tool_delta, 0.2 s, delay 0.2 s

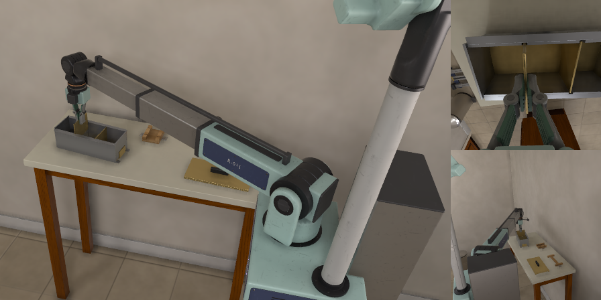R -448 927 1420, 0 100 1, 96 0 -26, 2. Base. Camera 1050, 6 58 81, 99 -11 0

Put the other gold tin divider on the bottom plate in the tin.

R499500542500499500498 B500500500
